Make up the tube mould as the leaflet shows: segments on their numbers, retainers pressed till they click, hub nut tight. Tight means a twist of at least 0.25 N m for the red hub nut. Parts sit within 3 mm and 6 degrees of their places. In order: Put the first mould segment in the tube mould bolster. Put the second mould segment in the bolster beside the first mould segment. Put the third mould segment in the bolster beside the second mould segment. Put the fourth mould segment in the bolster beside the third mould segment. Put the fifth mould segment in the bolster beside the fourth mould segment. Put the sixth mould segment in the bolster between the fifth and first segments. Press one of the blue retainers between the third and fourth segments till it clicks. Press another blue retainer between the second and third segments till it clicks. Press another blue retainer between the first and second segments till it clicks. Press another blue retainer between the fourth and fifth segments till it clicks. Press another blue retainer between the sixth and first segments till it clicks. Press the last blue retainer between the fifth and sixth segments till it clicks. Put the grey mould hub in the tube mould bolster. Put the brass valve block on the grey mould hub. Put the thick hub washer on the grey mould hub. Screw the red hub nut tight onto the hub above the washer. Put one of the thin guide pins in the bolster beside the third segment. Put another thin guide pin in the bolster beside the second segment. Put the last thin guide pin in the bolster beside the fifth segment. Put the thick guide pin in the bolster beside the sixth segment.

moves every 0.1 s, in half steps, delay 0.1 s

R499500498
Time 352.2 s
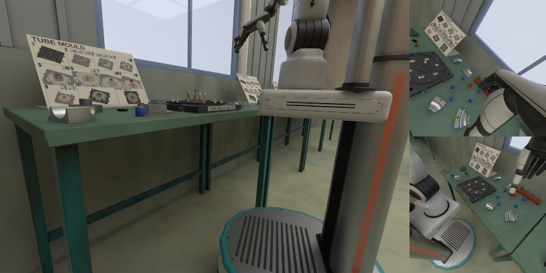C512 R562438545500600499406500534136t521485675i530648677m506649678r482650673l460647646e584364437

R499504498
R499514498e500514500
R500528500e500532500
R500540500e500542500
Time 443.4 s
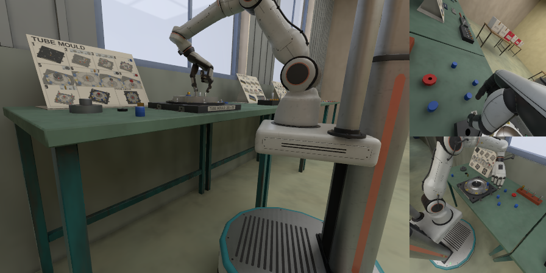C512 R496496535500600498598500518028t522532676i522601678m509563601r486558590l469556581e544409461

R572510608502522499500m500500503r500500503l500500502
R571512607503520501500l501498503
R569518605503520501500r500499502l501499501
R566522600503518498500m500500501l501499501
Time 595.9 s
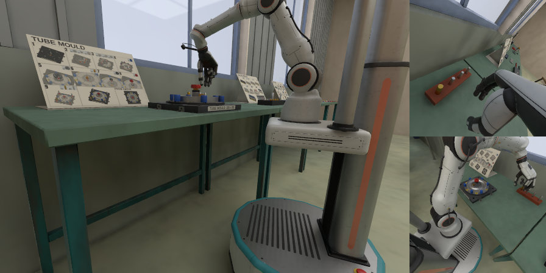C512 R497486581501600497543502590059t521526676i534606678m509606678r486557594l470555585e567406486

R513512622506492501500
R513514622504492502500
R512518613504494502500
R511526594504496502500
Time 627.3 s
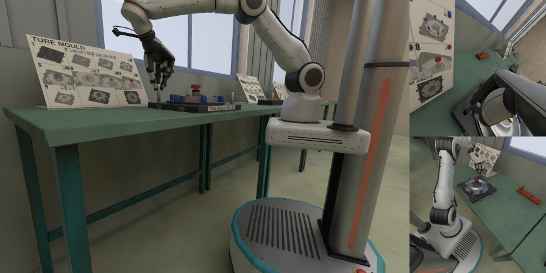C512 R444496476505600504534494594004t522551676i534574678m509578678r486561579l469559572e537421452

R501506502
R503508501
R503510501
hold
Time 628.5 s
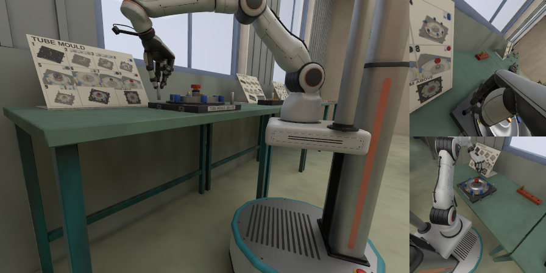C512 R445494476506600504534494594003t522551676i534574678m509578678r486561579l469559572e537421452

hold
hold
R502504503498500504500
R503510505495500506500
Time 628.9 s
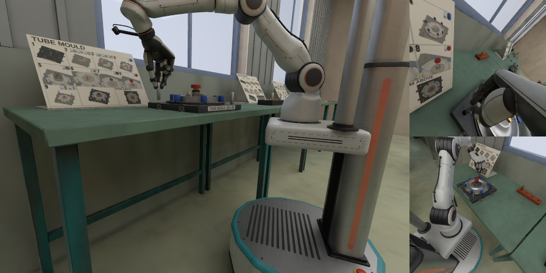C512 R444494476505600504534494594003t522551676i534574678m509578678r486561579l469559572e537421452

R505510504
R504508502
R503506501
R503506501
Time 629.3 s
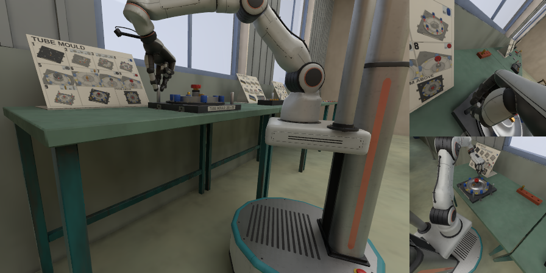C512 R445497476503600502534497594003t522551676i534574678m509578678r486561579l469559572e539419452

R503506501
R503504501
hold
R501498502
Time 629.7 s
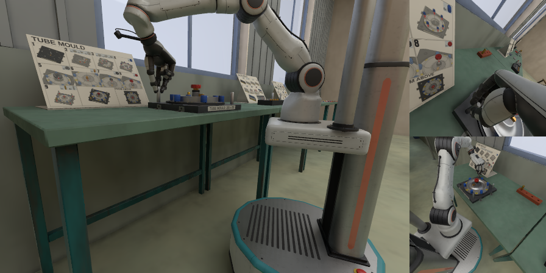C512 R445499476503600502534497594003t522551676i534574678m509578678r486561579l469559572e538420452

hold
hold
R503506501
R503516501
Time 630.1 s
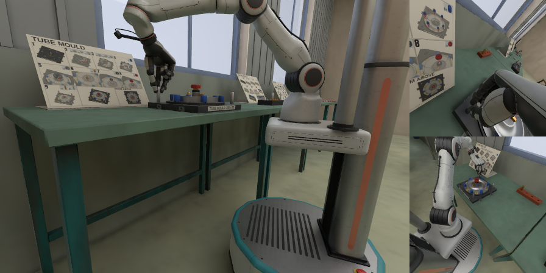C512 R444499476503600502534497594003t522551676i534574678m509578678r486561579l469559572e538420452

R503520501
R503516501
hold
R503504501t499516495i498495498
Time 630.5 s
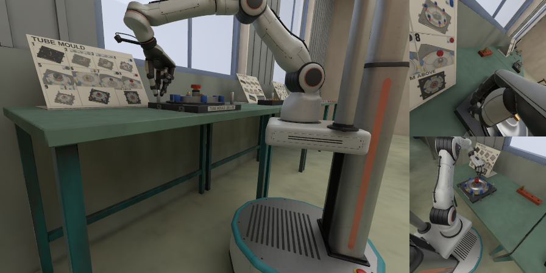C512 R444502476503600502534497594003t522551676i534574678m509578678r486561579l469559572e538420452

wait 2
Rt499512496i499496498m499493496
R504502502t500504499i500499500m500497499
R504494502t500499500i500501500m500501500
R504482502t500499500i500501500
R507456510t500498500i500502500m500502500
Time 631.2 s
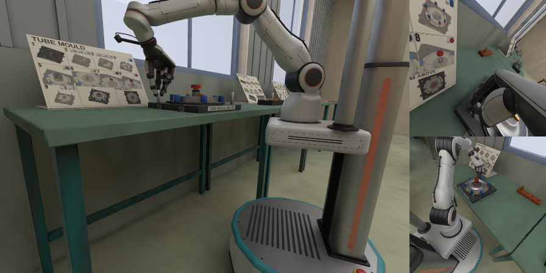C512 R444502476503600502534497594006t522550676i534575678m509579678r486561579l469559572e538420452

R510436525t500498500i500502500m500502500
R518444562t500495500i500507500m500507500r500499502l500499502
R527470600t500490500i500516500m500512500
R532484621498500501500t500487500i500519500m500515500r500497508l501497507
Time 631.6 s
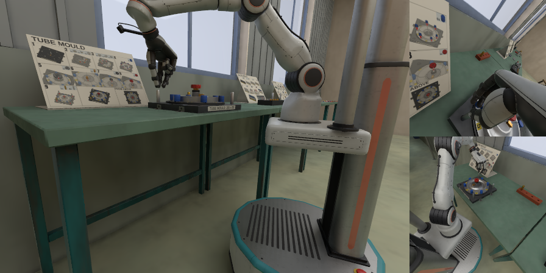C512 R446492483503600502534497594012t521546676i534578678m509582678r486561580l469559572e541417455

R532486621t500491500r500498506l501498505
R532488621t500497500l501497505
R532492621r500500503l501499506
R532496621
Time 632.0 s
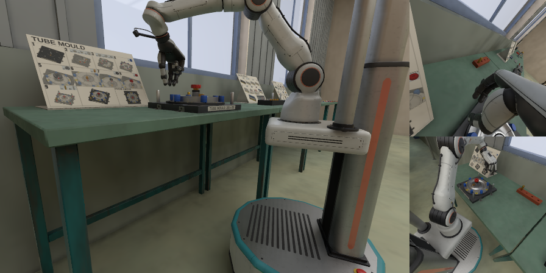C512 R452489509503600500534499594041t521535676i534597678m509597678r486558587l469556579e547412465

R532496621r500500503
R532496618501502502500r500500503
R532498621r500500503l500500501
R532500621502500503500
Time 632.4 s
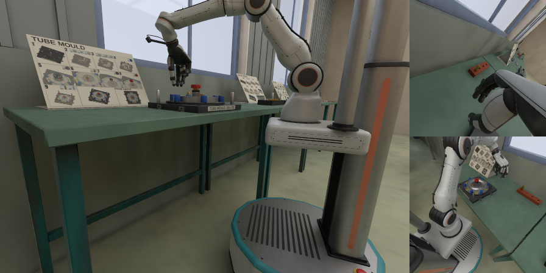C512 R459488535503600500535500594040t521536676i534597678m509597678r486558591l470555584e550412474

R532502621r500499502
R532502621
R531504619
R531508619
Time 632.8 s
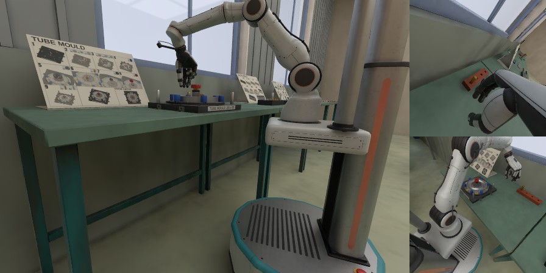C512 R465489562501600499534500594040t521536676i534597678m509597678r486557594l470555585e550414484

R529512613501500502500
R523518591
R519520570
R509514538
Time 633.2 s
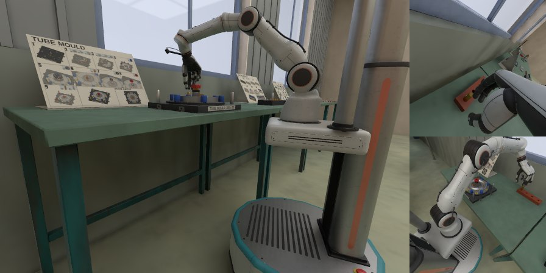C512 R471492586501600498534501594040t521536676i534597678m509597678r486557594l470555585e549420495

R502502511
hold
hold
hold
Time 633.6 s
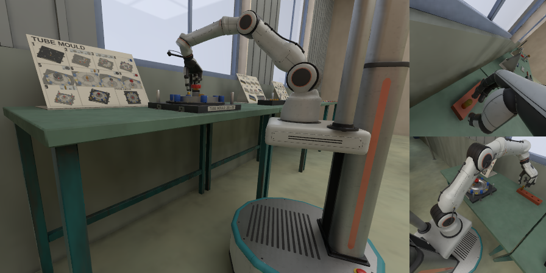C512 R472494591501600499534501594040t521536676i534597678m509597678r486557594l470555585e549422497

hold
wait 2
R501498497
R499498496
hold
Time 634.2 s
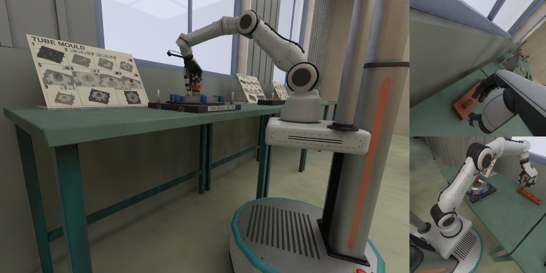C512 R472494591501600499534500594040t521536676i534597678m509597678r486557594l470555585e549422497

hold
hold
R493510512504500499500t500504500i500496500m500495500
R487524523508500497500
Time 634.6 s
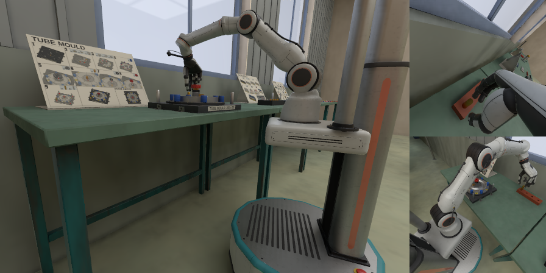C512 R472494591501600500535500594040t521536676i534597678m509597678r486557594l470555585e548422497

R488534518t500504500i500496500m500495500
R494530509t500504500i500496500m500495500
R499522503503502501500i500496500m500495500
R503516501t500503500i500496500m500495500
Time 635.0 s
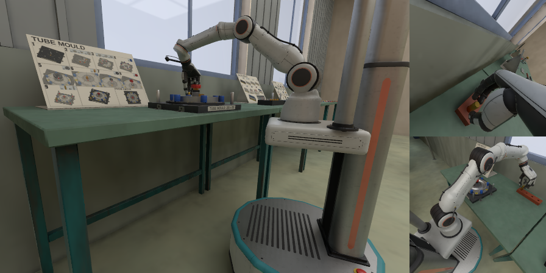C512 R469501595502600503535497594028t522541676i534591678m509590678r486557594l470555585e545426499

Rt500503500i500496500m500495500
Rt500504500i500496500m500495500
Rt500504500i500495500m500495500
Rt499504500i500495500m500495500
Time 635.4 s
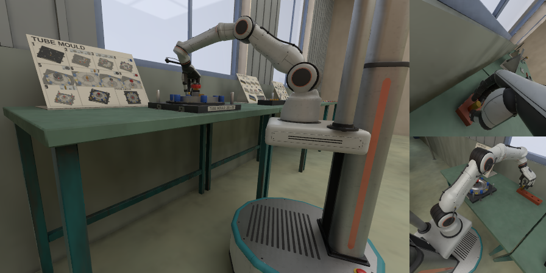C512 R469503595503600504535496594018t522545676i534586678m509584678r486557594l470555585e545427499

Rt499504500i500495500m500495500
Rt500504500i500495500m500500499
Rt500499500i500495500
Rt500502500i500499500m500497499
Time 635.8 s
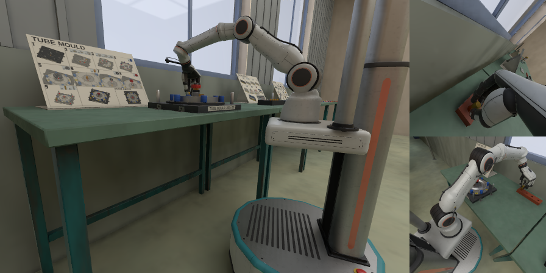C512 R469502595503600504535496594012t521548677i534581678m509582678r486557594l470555585e545427499

Rt500508498i499497499m500493499r500500498l501501498
Rt501514496i498496498m500491498r500500496l501501496
R501496497r500500496
R501488497i499495498r500500496l501501496
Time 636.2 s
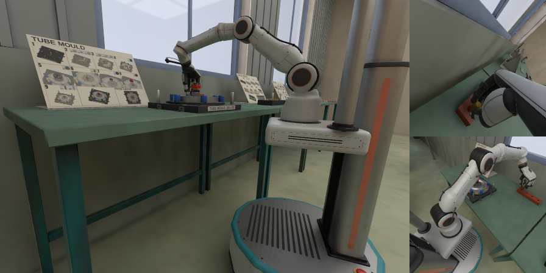C512 R469502595503600504535496594010t522549677i533580678m509581679r486557591l470556582e545427499

R498460494m499492496r500500496l501501496
R495432482t501514496i499494498r499500496
R479430444t501516495i499493498m499491496r499501496l500501497
R464450406t501518494i498493497r500501496l500500497
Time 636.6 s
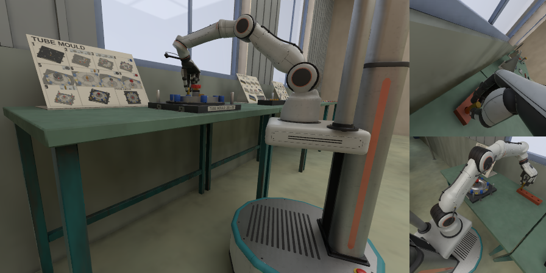C512 R468493592502600504535496593010t522549677i534580678m509580678r486557586l470557577e545426498

R461464383r500501496l500501497
R469470381m499490495r500501497l500501497
R476474380r499502498
R483476379
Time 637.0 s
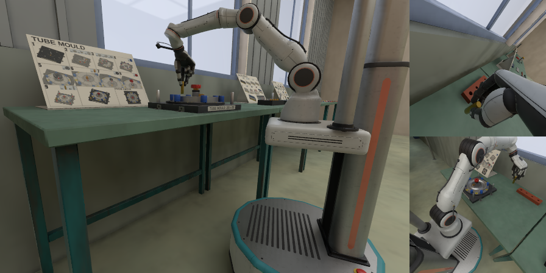C512 R460486568502600505535495593009t522550676i533580678m508580678r486558581l469559574e545419487

R489480374t500516495m500491496r499502498l500501499
R497482376
R506484377
R510486377
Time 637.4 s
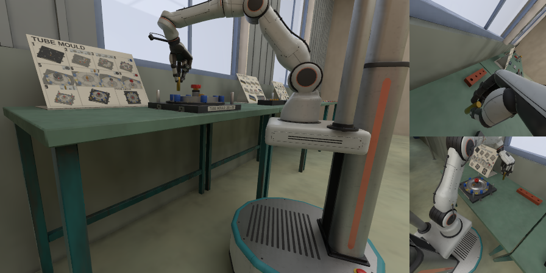C512 R459482541502600505535495593009t522550676i533580678m509580678r485560580l469560572e549412476

R513488374
R519490378
R524492379
R529494379
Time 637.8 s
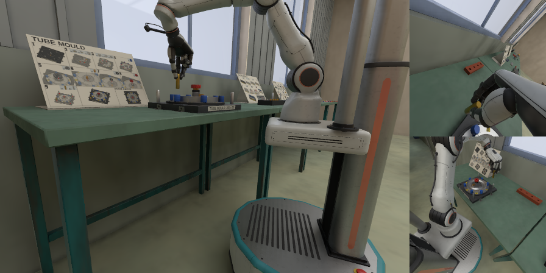C512 R462480514502600505535494593009t522550676i533580678m509580678r485560580l469560572e556407466

R535494377
R537496380
R539500384
R542502381
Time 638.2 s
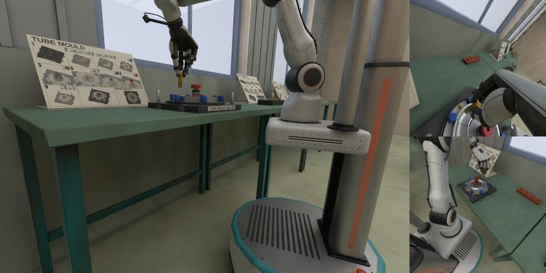C512 R469479488502600505535494593009t522550676i533580678m509580678r485560580l469560572e563402458

R548504382
R549508384
R550512388
R552516389t499516495r500501499
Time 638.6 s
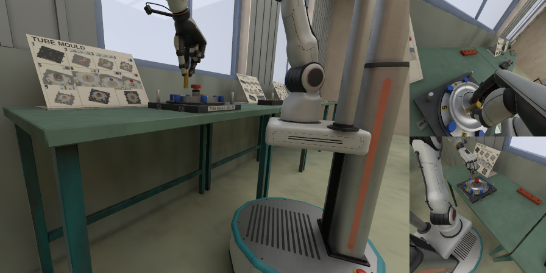C512 R479481462502600506535494593009t522550676i533580678m509580678r485560580l469560572e569400452

R551524395
R548536404
R538548428496498498500
R527552458
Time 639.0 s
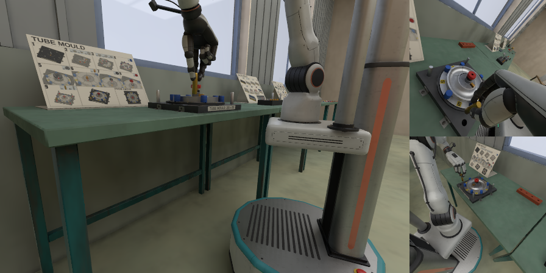C512 R489487440502600506535494594009t521550676i533580678m509581678r486561579l469560572e573400446

R513534484
R504510495
hold
hold
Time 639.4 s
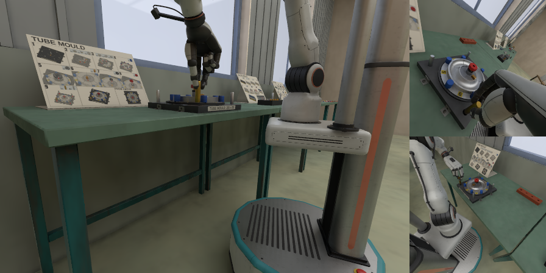C512 R491493436502600505534495594009t521550676i533580678m509581678r486561579l469560572e572400445

hold
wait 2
R503498505
hold
hold
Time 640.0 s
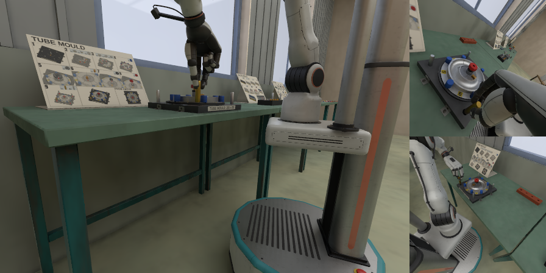C512 R491493436503600504534495594009t521550676i533580678m509581678r486561579l469560572e572400445

hold
R502504503
R503510505
R502512503
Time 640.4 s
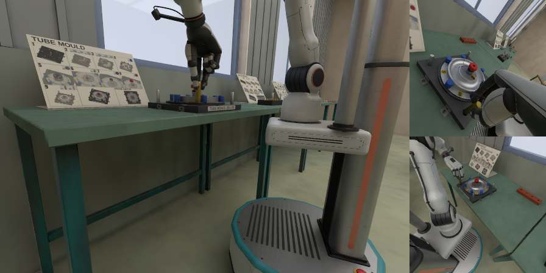C512 R491494437503600504534495594009t521550676i533580678m509581678r486561579l469560572e572400445

R501508502
R503506501
R503506501
R501506502
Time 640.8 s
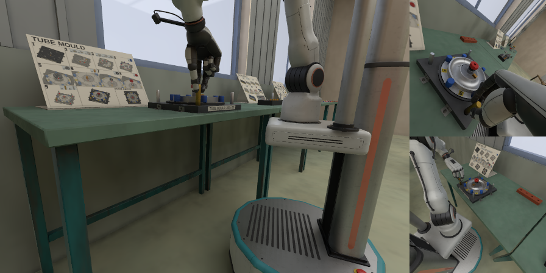C512 R492497437503600504534495594009t521550676i533580678m509581678r486561579l469560572e572400445

R501504502
hold
hold
hold
R501508502
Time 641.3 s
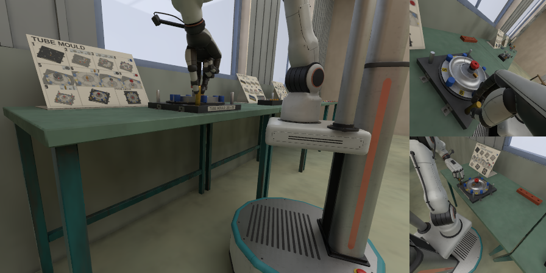C512 R491498437503600504534495594009t521550676i533580678m509581679r486561579l469560572e571400444

R501518502
R503520501t498516495i499494498m500490495
R503514501
R501506502
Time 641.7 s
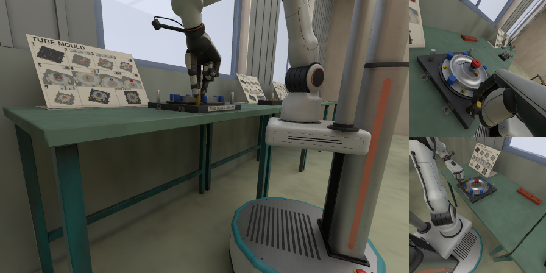C512 R491501437503600504534495594009t521550676i533580678m509581679r486561579l469560572e570401444

R502502503
hold
hold
Rt499512497i499496499m499492497
